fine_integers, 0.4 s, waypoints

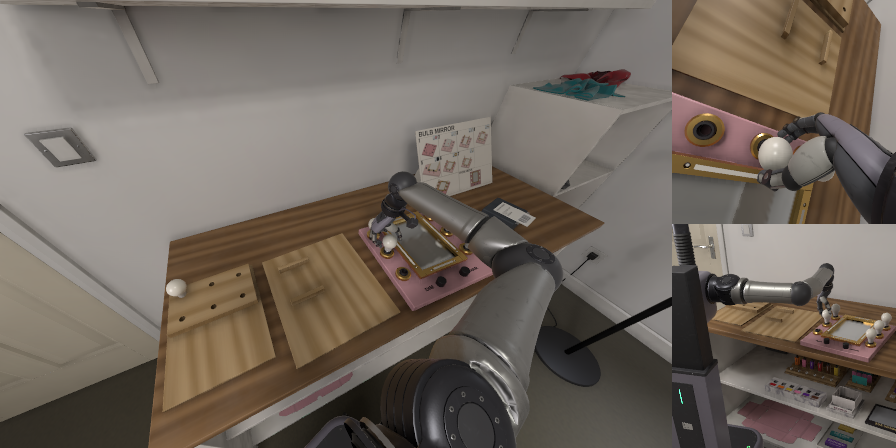R 370 -487 90, -30 -38 -88, 64 60 -48, 50, tips 13 8 105, 20 70 105, 6 71 106, -8 34 55. Base. Head -40 43. Camera 113 -56 603, 56 -47 -68, -64 -76 0
37030,-48744,8984,-11295,-26933,7207,4960,1261,826,10451,2006,7030,10526,560,7064,10561,-818,3400,5536,0,0,0,-6998,7488

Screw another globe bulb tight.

36845,-48745,8932,4293,-31465,7755,5008,1189,890,10451,2005,7028,10524,564,7054,10563,-817,3412,5395,-6,-29,-1,-6996,7488
